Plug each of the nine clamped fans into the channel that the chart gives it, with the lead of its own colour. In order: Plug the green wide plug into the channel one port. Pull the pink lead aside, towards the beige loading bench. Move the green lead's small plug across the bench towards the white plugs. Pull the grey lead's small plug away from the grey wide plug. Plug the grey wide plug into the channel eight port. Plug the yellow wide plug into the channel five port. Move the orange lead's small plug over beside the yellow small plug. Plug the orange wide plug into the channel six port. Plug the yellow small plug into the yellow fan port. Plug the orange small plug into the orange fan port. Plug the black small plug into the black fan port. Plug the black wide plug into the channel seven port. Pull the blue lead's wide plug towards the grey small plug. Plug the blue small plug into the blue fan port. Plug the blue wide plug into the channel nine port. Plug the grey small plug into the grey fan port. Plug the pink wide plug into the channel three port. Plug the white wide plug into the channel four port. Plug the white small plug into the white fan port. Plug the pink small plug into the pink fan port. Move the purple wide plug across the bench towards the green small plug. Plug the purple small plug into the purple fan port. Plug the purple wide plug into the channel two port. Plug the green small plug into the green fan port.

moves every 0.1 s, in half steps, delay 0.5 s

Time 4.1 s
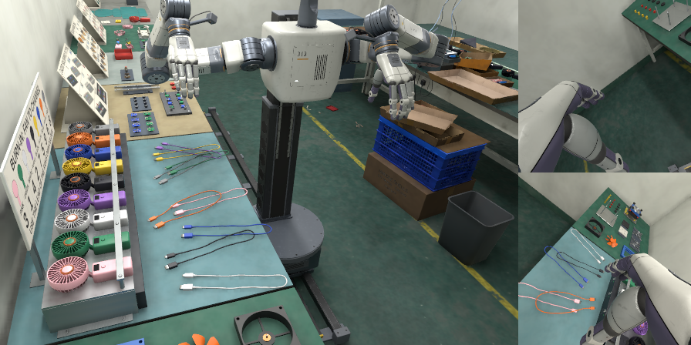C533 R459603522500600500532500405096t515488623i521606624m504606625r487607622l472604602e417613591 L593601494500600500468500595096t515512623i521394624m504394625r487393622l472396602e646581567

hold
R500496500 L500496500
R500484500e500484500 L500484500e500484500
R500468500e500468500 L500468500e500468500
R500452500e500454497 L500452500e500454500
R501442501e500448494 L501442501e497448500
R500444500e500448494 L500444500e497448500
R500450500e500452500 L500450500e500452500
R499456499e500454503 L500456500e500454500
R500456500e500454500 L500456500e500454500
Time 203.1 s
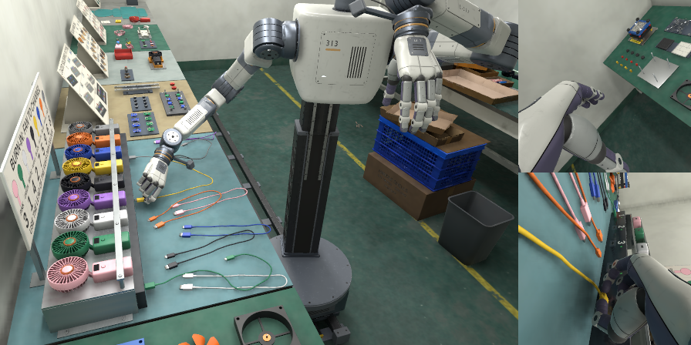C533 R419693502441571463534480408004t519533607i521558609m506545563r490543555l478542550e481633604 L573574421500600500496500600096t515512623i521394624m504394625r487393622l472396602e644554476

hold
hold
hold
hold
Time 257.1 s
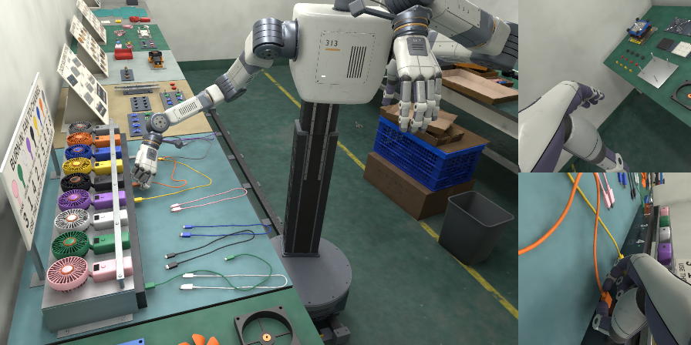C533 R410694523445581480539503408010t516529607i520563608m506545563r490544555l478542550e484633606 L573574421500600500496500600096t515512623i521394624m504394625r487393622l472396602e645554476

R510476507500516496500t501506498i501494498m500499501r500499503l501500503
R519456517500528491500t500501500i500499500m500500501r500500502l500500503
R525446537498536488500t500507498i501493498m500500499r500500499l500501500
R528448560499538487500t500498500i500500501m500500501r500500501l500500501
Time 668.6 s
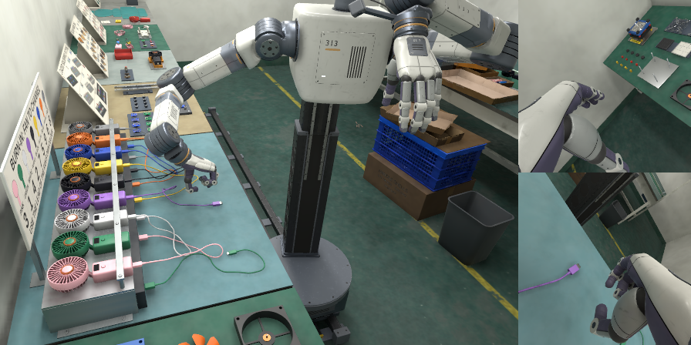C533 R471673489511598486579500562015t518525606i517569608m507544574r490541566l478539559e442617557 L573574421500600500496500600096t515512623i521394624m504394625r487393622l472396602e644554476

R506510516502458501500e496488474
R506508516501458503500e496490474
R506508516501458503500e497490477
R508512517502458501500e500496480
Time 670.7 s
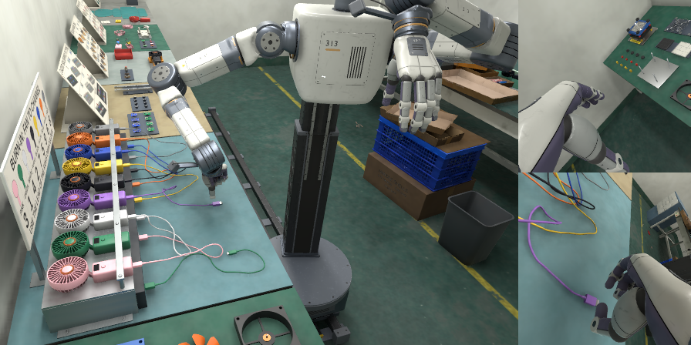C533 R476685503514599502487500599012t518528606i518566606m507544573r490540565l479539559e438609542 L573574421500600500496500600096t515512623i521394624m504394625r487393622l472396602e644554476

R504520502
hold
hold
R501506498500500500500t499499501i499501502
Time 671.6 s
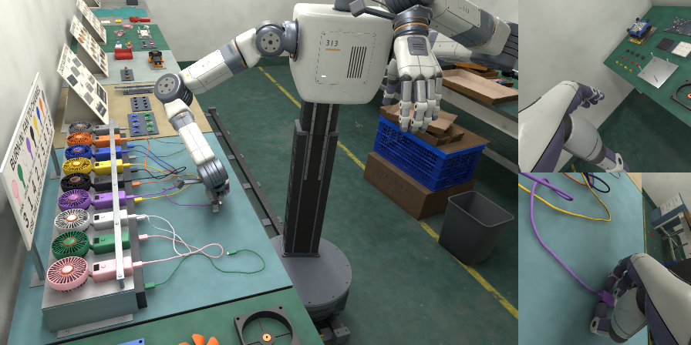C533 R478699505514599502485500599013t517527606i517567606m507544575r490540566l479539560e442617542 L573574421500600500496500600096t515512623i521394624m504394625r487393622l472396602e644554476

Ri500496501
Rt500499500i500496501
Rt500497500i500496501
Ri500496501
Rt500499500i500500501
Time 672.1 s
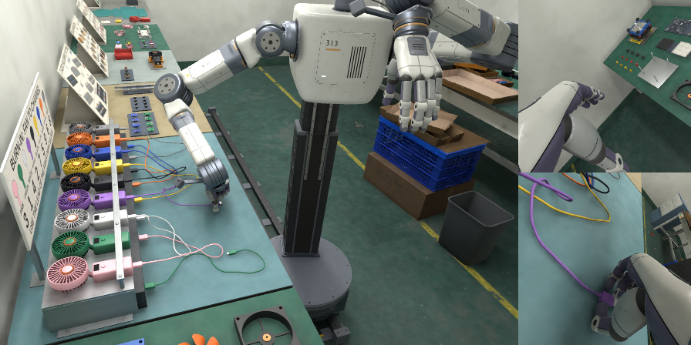C533 R478699506513599502485500599010t517529607i517566607m507544575r490540566l479539560e442617542 L573573421500600500496500600096t515512623i521394624m504394625r487393622l472396602e644554476

Rt501506498i501496498m500500498r500500499l500500499
R501506494t502512496i502490496m500500497r500500497l500500497
Rt502515494i503486494m500500497
Ri502488495m500500497r500500497l501500497
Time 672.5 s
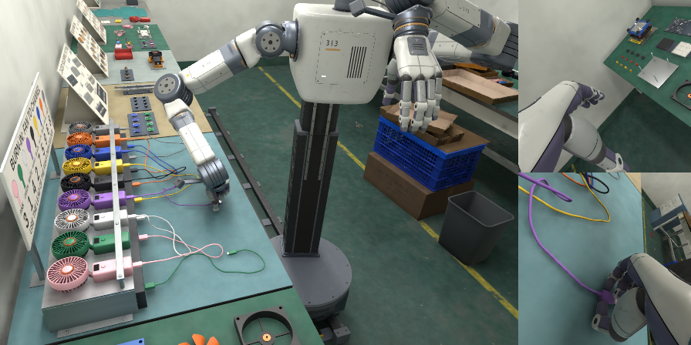C533 R478699506513599503485499599008t517530606i518564607m507544575r490540566l479539560e442617542 L573573421500600500496500600096t515512623i521394624m504394625r487393622l472396602e644554476

Ri502487494m500500497r500500497
Rt500512494m500500497l501500498
Ri502486494m500500497r500500497l500500498
Rm500500497l500500498
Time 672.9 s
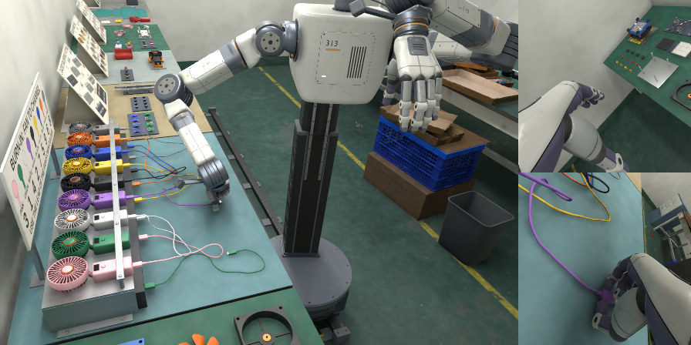C533 R478699506513599503485499599004t518533605i518562605m507544573r490540565l479539559e442618542 L573574421500600500496500600096t515512623i521394624m504394625r487393622l472396602e644554476

R499502497498502499500m500500497r500501497l500500498
R500486491498512499500
R499468487500526500500m500500497r500501498l500501498
R497464486500536500500t500511494i502487494r500501498
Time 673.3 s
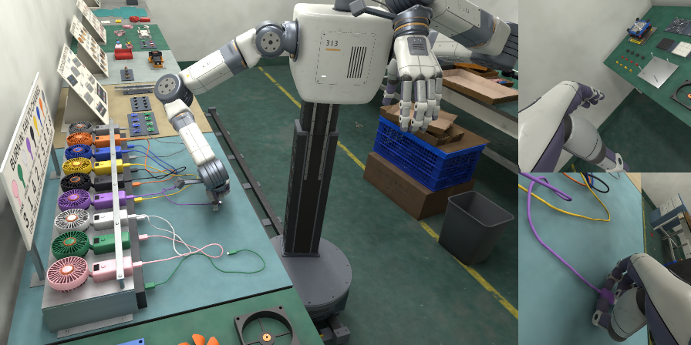C533 R478699506514599503485499599003t519535605i519562606m507544569r490540561l479540555e442618542 L573573421500600500496500600096t515512623i521394624m504394625r487393622l472396602e644554476

R498474490500540500500t500506496i502492496m500501498
R498484490500540500500t499504497i501494497r500501499l500501499
R497486488500540500500m500501499r499501499
R496486483501540498500
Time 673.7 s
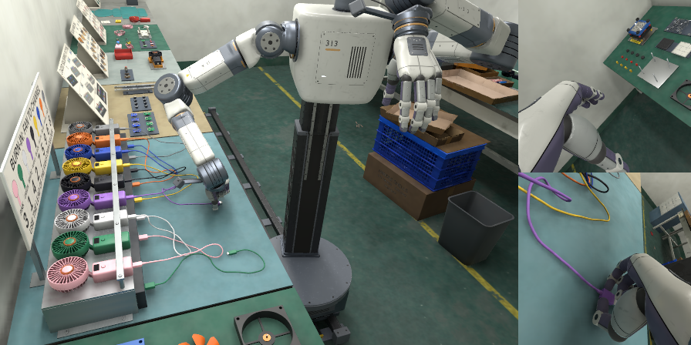C533 R478699505514599502488500599003t518534606i518561607m507544565r490540558l479540553e442617542 L573574421500600500496500600096t515512623i521394624m504394625r487393622l472396602e644554476

R497486481501542498500r500501499
R497488481500540500500
R498490480498540499500
R498492480498540499500
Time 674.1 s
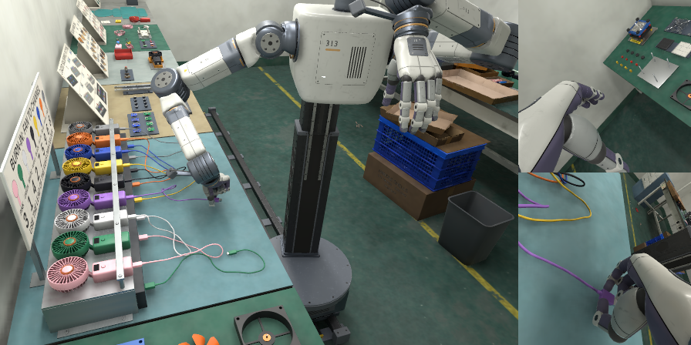C533 R478693503513599498513500599004t518533606i518561607m507545563r490541556l478541551e440613544 L573574421500600500496500600096t515512623i521394624m504394625r487393622l472396602e644554476

R499494478500540500500
R497496477500540500500
R497496477500540500500
R497496477500542500500
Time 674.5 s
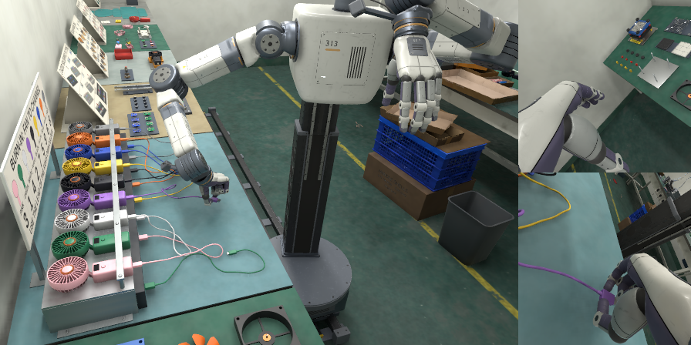C533 R477690499513599495539499592004t518533606i518561607m507545562r490542556l478541551e439611545 L573574421500600500496500600096t515512623i521394624m504394625r487393622l472396602e644554476

R500498476500540500500
R498500475498540499500
R498500475498540499500
R497500477500540500500
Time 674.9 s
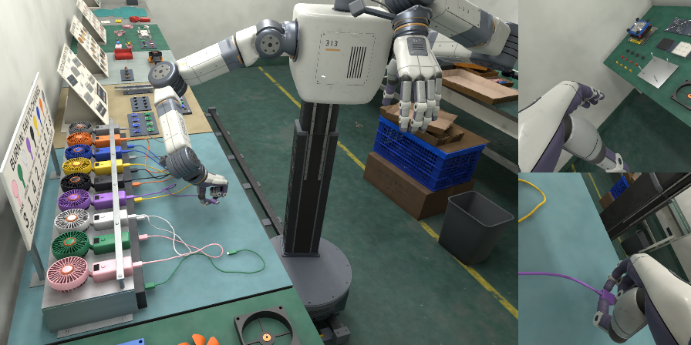C533 R477689495511599492562500579004t518533606i518561607m507545562r490543556l478541551e438609547 L573574421500600500496500600096t515512623i521394624m504394625r487393622l472396602e644554476

R500500476500540500500
R500502476500540500500
R501504478500540500500
R501506478500540500500
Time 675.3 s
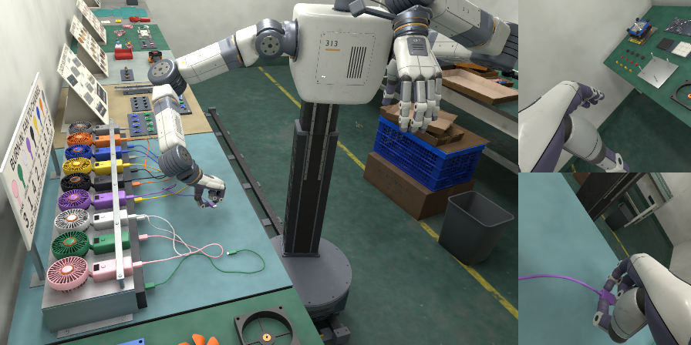C533 R476689490508599489581500559004t518533606i518561607m507545562r490543556l478541551e437608549 L573574421500600500496500600096t515512623i521394624m504394625r487393622l472396602e644554476

R501506478498540499500
R502506479498540499500
R502506481498540499500
R501508483500540500500
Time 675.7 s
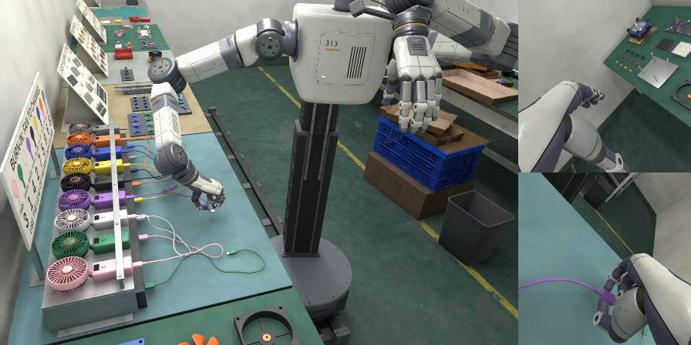C533 R476689485505599488594500535004t518533606i518561607m507545562r490543556l478541551e437607551 L573574421500600500496500600096t515512623i521394624m504394625r487393622l472396602e644554476

R499510482499540502500
R502514479499540502500
R503518477500540500500t500504499i501494496
R502520479500540500500
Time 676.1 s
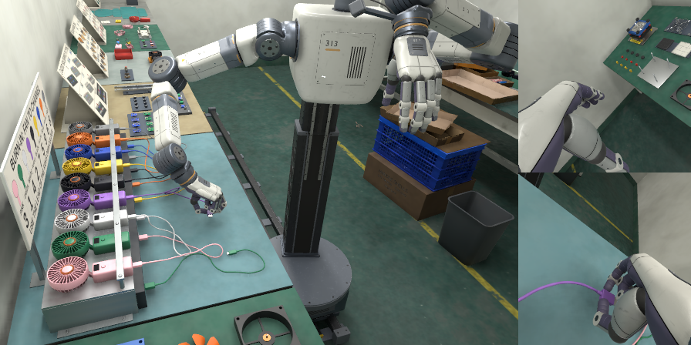C533 R476690481501599486600499506004t518533606i518561607m507545562r490543556l478541551e437607554 L573574421500600500496500600096t515512623i521394624m504394625r487393622l472396602e644554476

R501522483498540499500
R500528489498534499500t500506498i501493497
R501534492500528500500
R500526496499516502500
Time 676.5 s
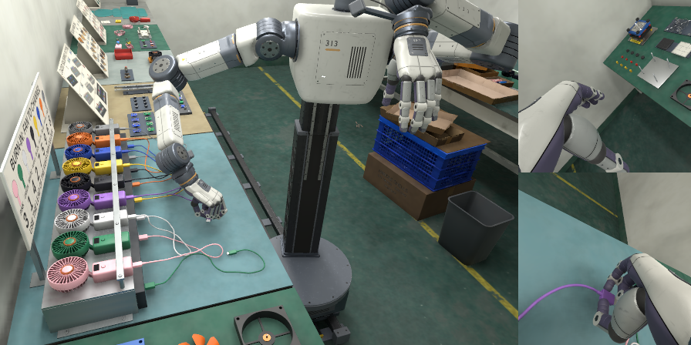C533 R476692478497599487598500483004t518533606i518561607m507545562r490543556l478541551e437607555 L573574421500600500496500600096t515512623i521394624m504394625r487393622l472396602e644554476

R499512497499508502500
R500504500t500508497i501493496
Rt501509496i502491495
Rt501511495i502490494
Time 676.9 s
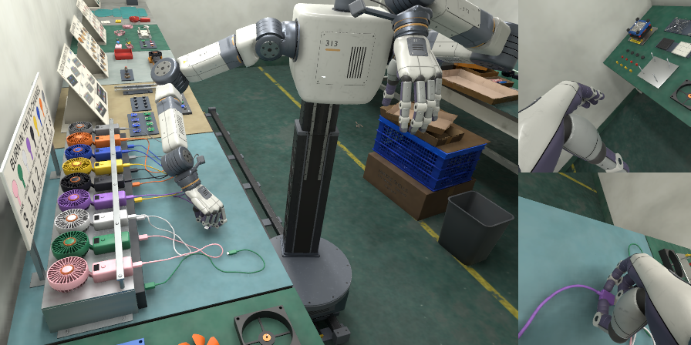C533 R476696474495599487591499458004t518533606i518560607m507545562r490543556l478541551e438610557 L573574421500600500496500600096t515512623i521394624m504394625r487393622l472396602e644554476

Rt501510496i502490495
Rt500509497i501491496
Rt500507497i501493496
Rt500506498i501494497
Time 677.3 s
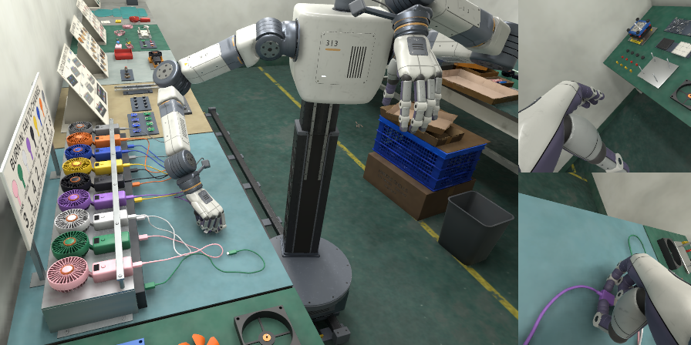C533 R476699474493599488587500451004t517533606i518560607m507545562r490543556l478541551e439612557 L573573421500600500496500600096t515512623i521394624m504394625r487393622l472396602e644554476

Rt500505498i501495497
Rt500504499i501495498
Ri501496498
R500504500499498502500t500503499m500500501r499500501
R499504502489500506500l500500501
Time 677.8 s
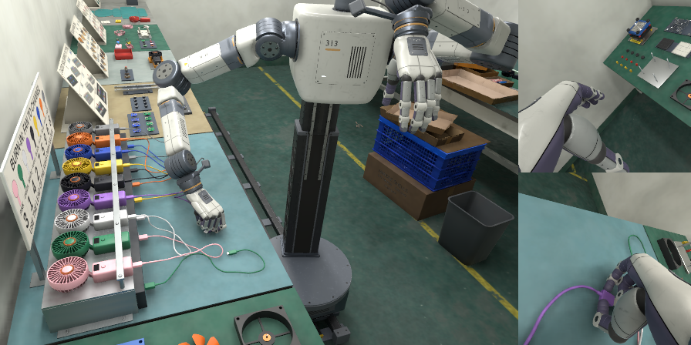C533 R476699474493599488587500451004t518533606i518560607m507545562r490543556l478541551e439612557 L573573421500600500496500600096t515512623i521394624m504394625r487393622l472396602e644554476

R501504503477500514500i500497499m500500502
R500504504470500518500r500500501
R500504504468498519500l501500501
R501506503468498519500t500502500m500499501r500500501
R501506503468498519500l501499501
R501506503468500519500
R501506503467500521500
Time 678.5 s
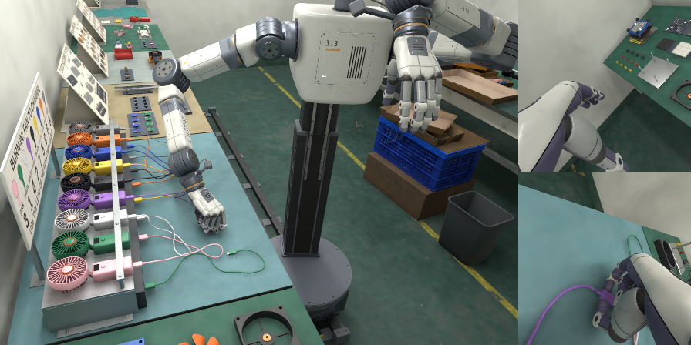C533 R476699473488597478587500450004t518533606i518560607m507545564r489542557l478542552e438610559 L573573421500600500496500600096t515512623i521394624m504394625r487393622l472396602e644554476

R501506503467500521500
R501506503468500519500
R499506502479500513500
hold
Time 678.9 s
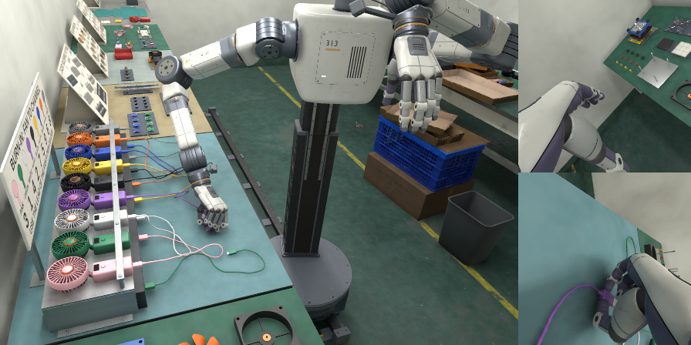C533 R476698473477588458587499451004t517533606i518560607m507544565r490542558l478541553e439610565 L573573421500600500496500600096t515512623i521394624m504394625r487393622l472396602e644554476

hold
hold
Rt500501500i500498499
Rt500500501i500499500
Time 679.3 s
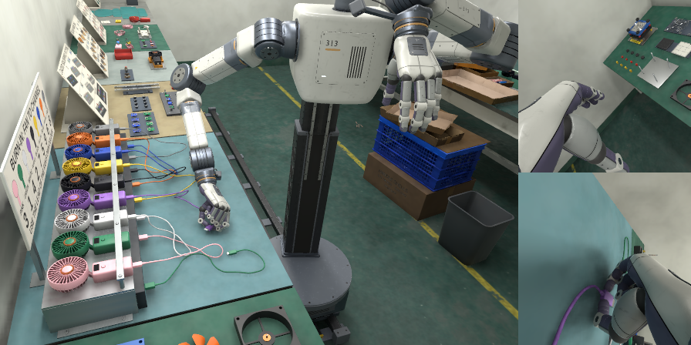C533 R476698473468574441587499451004t517533606i518560607m507544565r490542558l478541553e448620579 L573573421500600500496500600096t515512623i521394624m504394625r487393622l472396602e644554476

Rt500498500i500501500
hold
Ri500501500
hold
hold
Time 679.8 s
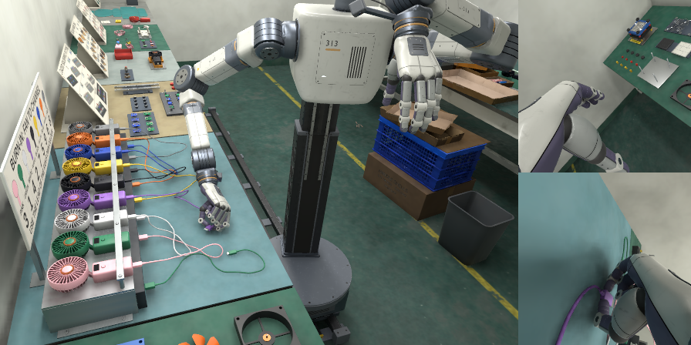C533 R476698473467573440587500451004t517533606i518560607m507544565r490542558l478541553e450622581 L573574421500600500496500600096t515512623i521394624m504394625r487393622l472396602e644554476

R503504499508488497500i500502501
R502504501514478493500t500498501i499504502
R496504500513480495500t501498500
Ri499504501
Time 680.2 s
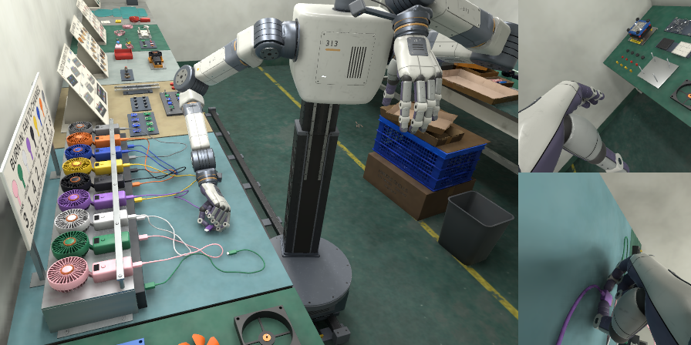C533 R476698473467573440587500451006t516531606i518561606m507544565r490542558l478541553e450622581 L573574421500600500496500600096t515512623i521394624m504394625r487393622l472396602e644554476

Rt501498500
Rt501498501i499503502
R497504501
hold
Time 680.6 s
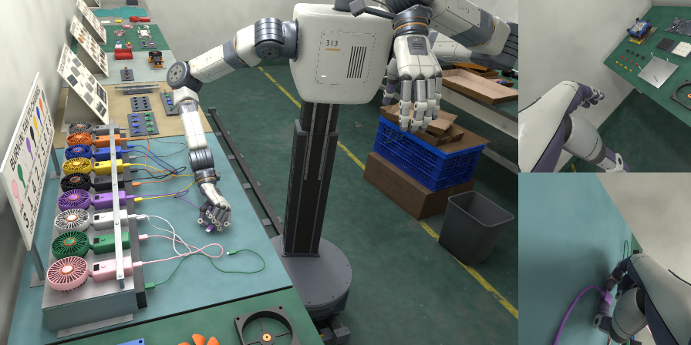C533 R477698473472575441590499457007t516531606i518561606m507544565r490542558l478541553e443615573 L573573421500600500496500600096t515512623i521394624m504394625r487393622l472396602e644554476

R498504499502500501500
hold
Rt501500501
hold
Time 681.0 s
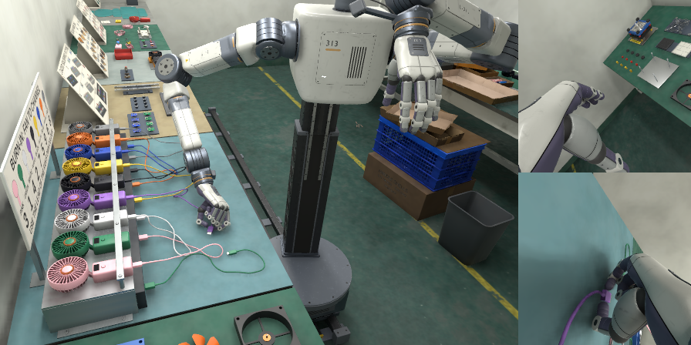C533 R476698473475577442592499460010t517529605i518564606m507544565r490542558l478541553e439609567 L573573421500600500496500600096t515512623i521394624m504394625r487393622l472396602e644554476

hold
hold
hold
hold
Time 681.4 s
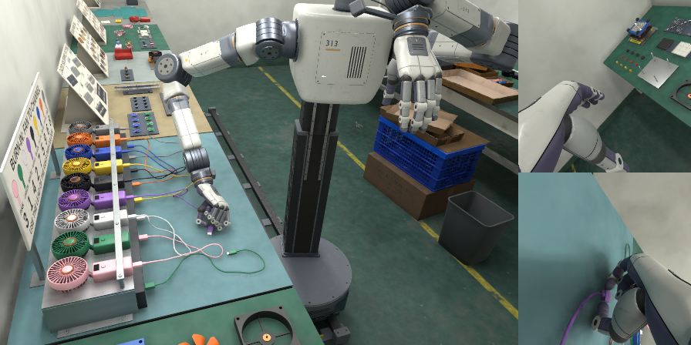C533 R476698473475578442592500460010t517529606i518564607m507544565r490542558l478541553e438608567 L573574421500600500496500600096t515512623i521394624m504394625r487393622l472396602e644554476

hold
Ri500501502
Rt500498501i499503502
R501504498500492500500t501496502i499505502m500499504r500498503l500500502
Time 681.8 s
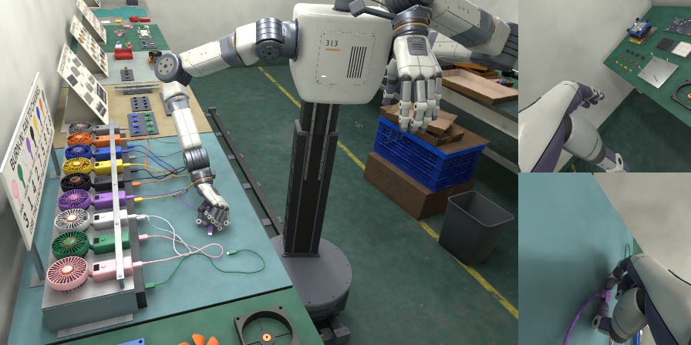C533 R476698473475578442592500460009t517529606i518564607m507544565r490542558l478541553e438608567 L573573421500600500496500600096t515512623i521394624m504394625r487393622l472396602e644554476

R503500497502482501500t501495501i499506502m500500506r500499505l500500503
R501498498502476501500t501496501i499506502m500500506l500499503
R496498498502474501500m500500505r500501503l500500503
R493498501503472499500r500500502
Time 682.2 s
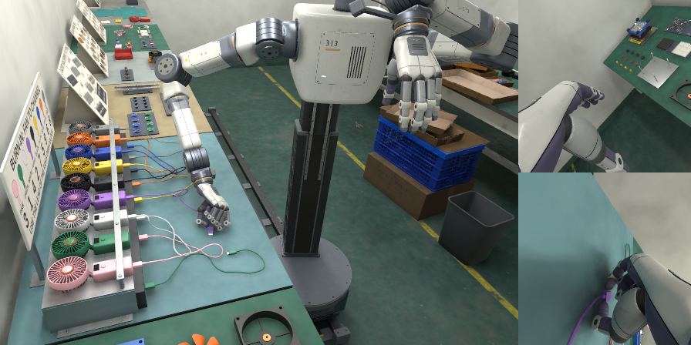C533 R476698473475578442592500460009t517529606i518564607m507544565r490542558l478541553e438608567 L573573421500600500496500600096t515512623i521394624m504394625r487393622l472396602e644554476

R495500502504470500500r500500502
R498504505504470500500t500502499i501496498r500499502l501499502
R500508504504470500500t500504498i501494497m500500497r500499499l501499499
R500510504503472499500t500502499i501497498m499500500r500499501l501499501
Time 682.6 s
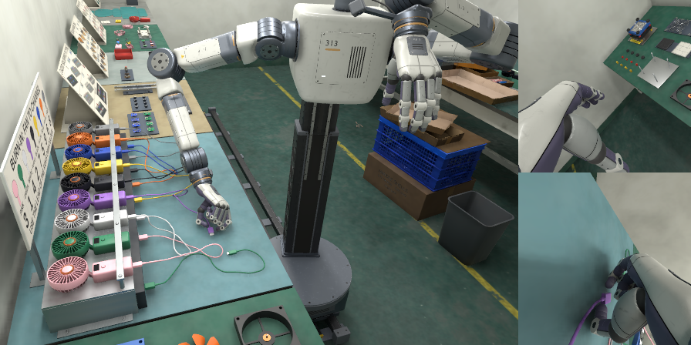C533 R477698473481578441595500469016t517525607i517569608m507544571r490541562l478540556e434600556 L573573421500600500496500600096t515512623i521394624m504394625r487393622l472396602e644554476

R501508503503482499500t500502499i500498499m500500499r500500499l500500499
Rt500501500m500500498r500501498l500500499
Rr500500497l500500498
Rt500502500m500500497r500500497l501501498
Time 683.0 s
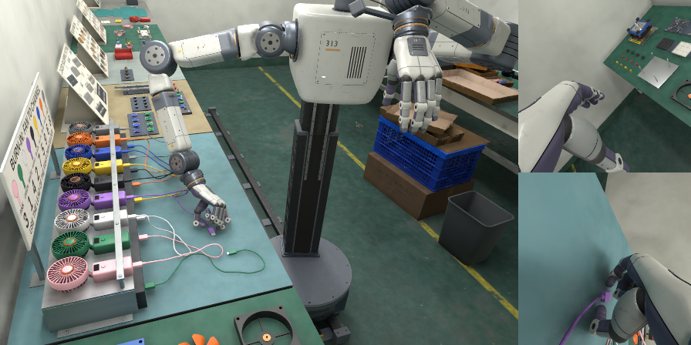C533 R477698473492579439599500487017t517524607i517570609m507543574r490541565l478540558e432592545 L573574421500600500496500600096t515512623i521394624m504394625r487393622l472396602e644554476

Rt501501501i500500501r500501498l501501498
Rr500501499
Rt501499501
R499502502m500500501r500500501l500500501
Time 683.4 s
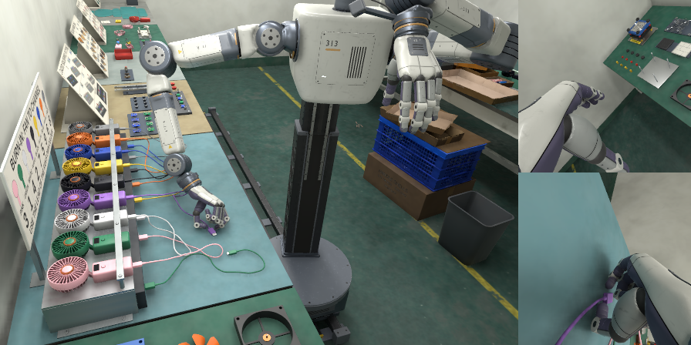C533 R477698473500580440600500500012t517527605i518566606m506543572r490541564l478539558e433592542 L573574421500600500496500600096t515512623i521394624m504394625r487393622l472396602e644554476

R497486503i500501501m500500502r500500502
R495472502500496500500m500500504r500499503l500500502
R495468498500482500500t500499500m500500504r500499503
R496476498500468500500m500500503r500499503l500500502
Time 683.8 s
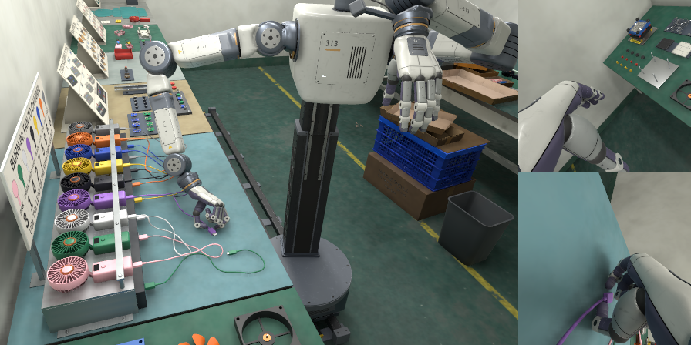C533 R477698473500580440600499500011t517529606i518566607m506543569r490541561l479540555e433592542 L573574421500600500496500600096t515512623i521394624m504394625r487393622l472396602e644554476

R494486499502462501500r500500502
R494490499502462501500
R494490499502464501500l500499501
R496488500502464501500
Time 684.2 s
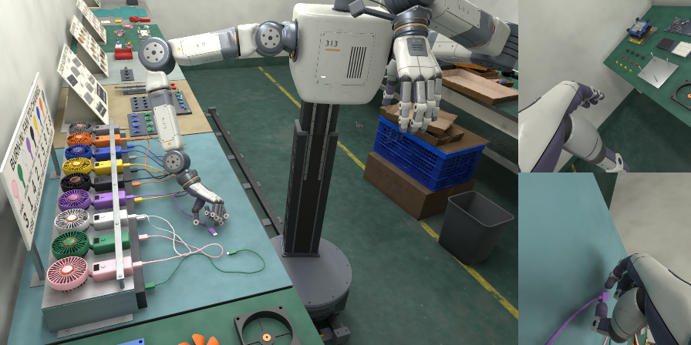C533 R476695474501580440600500502012t518528606i518566608m506543572r490541563l479540557e432590543 L573574421500600500496500600096t515512623i521394624m504394625r487393622l472396602e644554476

R493486501502462501500
R493486501502462501500
R492486499502462501500
R494486499502464501500
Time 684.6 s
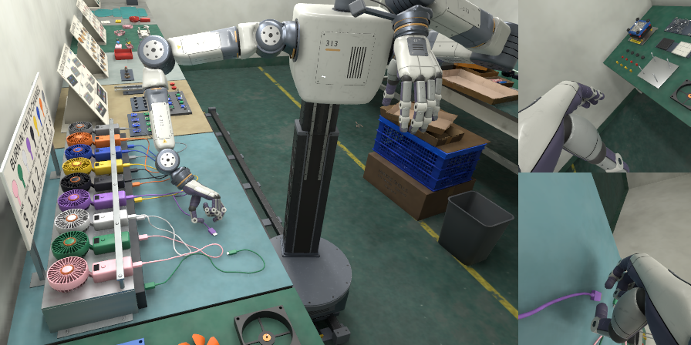C533 R476692473515580443597500526013t517527606i518567608m506543574r490540566l478540558e432588541 L573574421500600500496500600096t515512623i521394624m504394625r487393622l472396602e644554476

R492486499502464501500
R494486499502466501500
R496492498502478501500
hold
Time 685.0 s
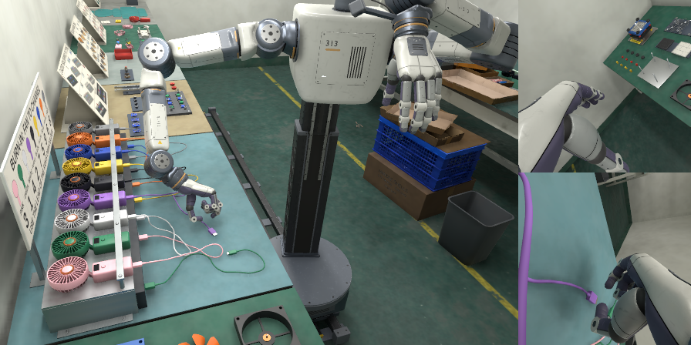C533 R475689474529581449587500549013t517527606i518567608m506543574r490540566l478539559e433590539 L573574421500600500496500600096t515512623i521394624m504394625r487393622l472396602e644554476

hold
R502502501
R508516497500510500500
R514534493498520499500
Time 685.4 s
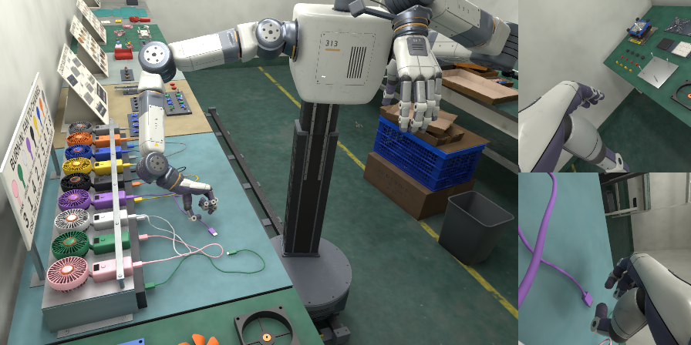C533 R474686474539582458573500568013t517527606i518567608m506543574r490540566l478539559e434592536 L573574421500600500496500600096t515512623i521394624m504394625r487393622l472396602e644554476

R519546491498528499500
R517548490498526499500
R514544493498518499500
R509538493
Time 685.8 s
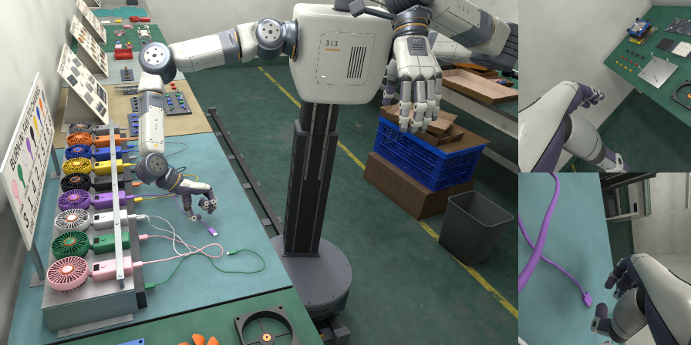C533 R474687474540582458573500569013t517527606i518567608m506543574r490540566l478539559e434592535 L573574421500600500496500600096t515512623i521394624m504394625r487393622l472396602e644554476

R504522495
R501508498
Rt500500501
hold
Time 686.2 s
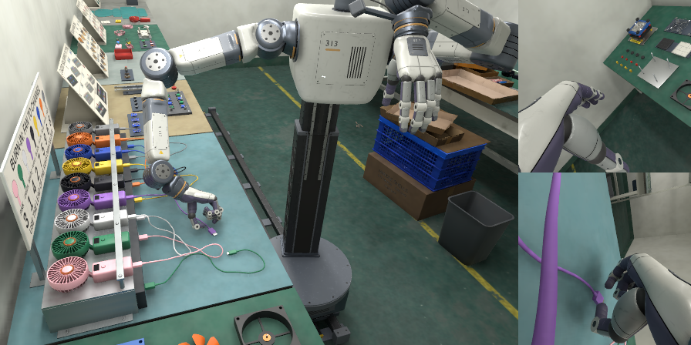C533 R477695472533581452583500556013t517527606i518567608m506543574r490540566l478539559e435596535 L573574421500600500496500600096t515512623i521394624m504394625r487393622l472396602e644554476

hold
R501504498i500500502
R502500496
Rt501500501
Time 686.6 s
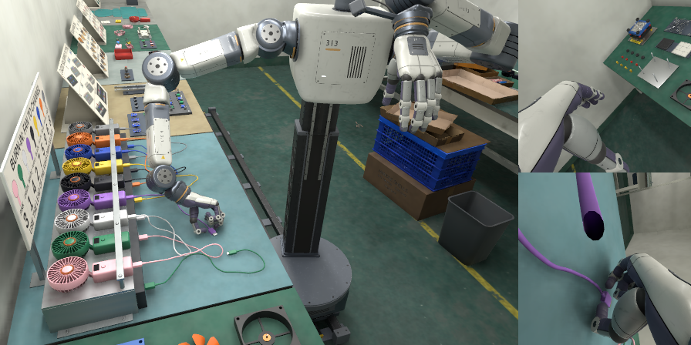C533 R478698472532581451584500554012t517527606i518566607m506543574r490540566l478539559e436599534 L573573421500600500496500600096t515512623i521394624m504394625r487393622l472396602e644554476

R502502494i499501502
R502506496
R502508496t500505500i500495501
Ri501495500
Ri501495500
Ri501495500
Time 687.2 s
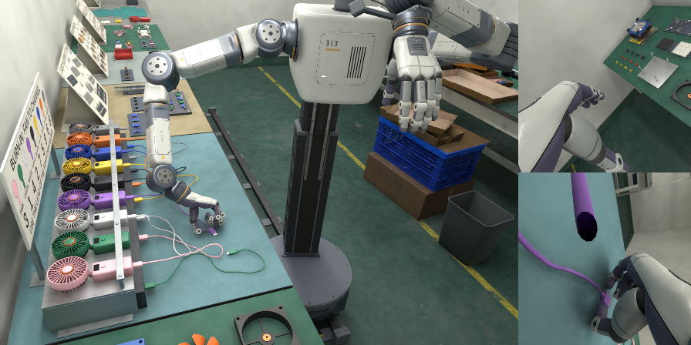C533 R478698472532581451584500554012t517527606i518566608m506543574r490540566l478539559e436598534 L573574421500600500496500600096t515512623i521394624m504394625r487393622l472396602e644554476

hold
Rt500502500
Rt500503500i500495500
Rt501498500i500499500
Rt501503498i501495498m500500499r500500499l501500499
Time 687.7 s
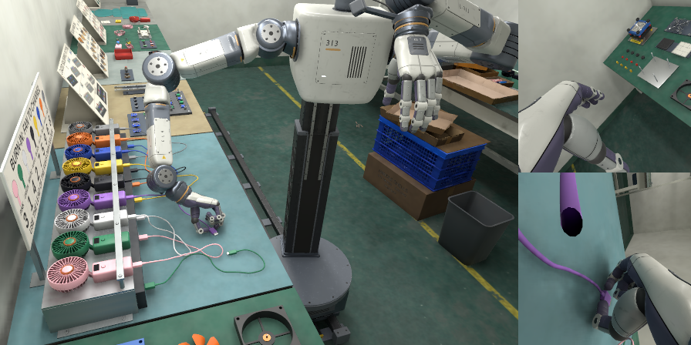C533 R479698472532581451584500554006t517532606i518563607m506543574r490540566l478539559e436599533 L573573421500600500496500600096t515512623i521394624m504394625r487393622l472396602e644554476

Rt502509495i502489495m500500497r500500497l501500497
Rt502514493i503486493
Rm500500497r500500497l501500497
Ri502486493m500500497r500500497
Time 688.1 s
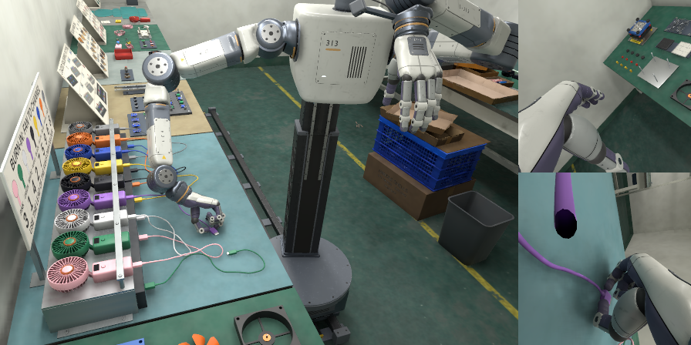C533 R479698472532581451584500554004t517533606i518562607m506543574r490540566l478539559e436599533 L573573421500600500496500600096t515512623i521394624m504394625r487393622l472396602e644554476

Rm500500497r500500497l500501498
Rm500500497r500500497l500500498
Rt501512494i503485493m500500497r500500497l500500498
R496504498
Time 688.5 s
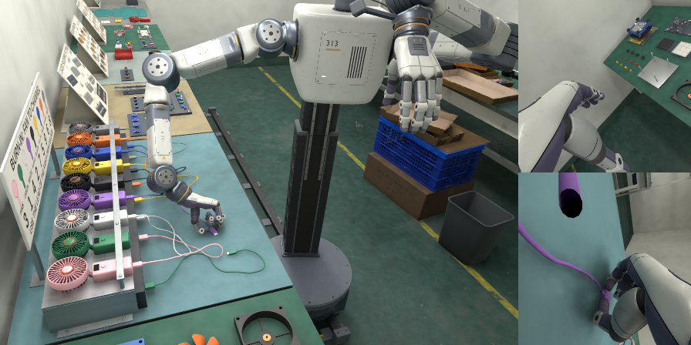C533 R479698471532581451584500554003t518534605i518562607m506543571r490540563l479539557e436599533 L573573421500600500496500600096t515512623i521394624m504394625r487393622l472396602e644554476

R496500498m500500497r500501498l500501498
R496494498
R496486498
R500476500t501511495i502487493m500501499r499501499l500501499
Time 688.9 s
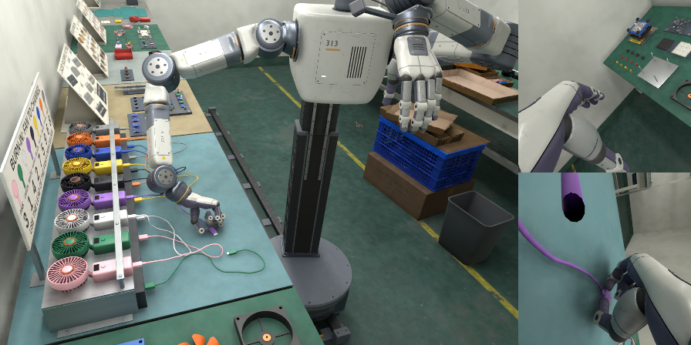C533 R479698471532581451584500554003t518535605i518562607m507543568r490540560l479540554e436599533 L573573421500600500496500600096t515512623i521394624m504394625r487393622l472396602e644554476

R502464501t500506497i501491495m500501499
R500466500t500504498i501493496m500501499r499501499
R500480500m500501499r500501499
Rr500502499
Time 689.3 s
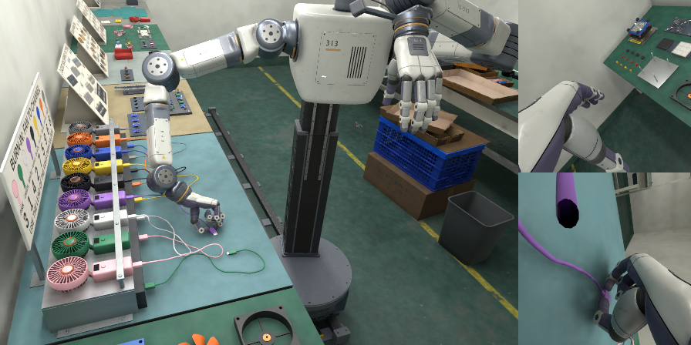C533 R478698471532581451584500554002t518534606i518561608m507543564r491541557l479541552e436598534 L573574421500600500496500600096t515512623i521394624m504394625r487393622l472396602e644554476

hold
hold
R503476497501512498500
R507454494499526497500
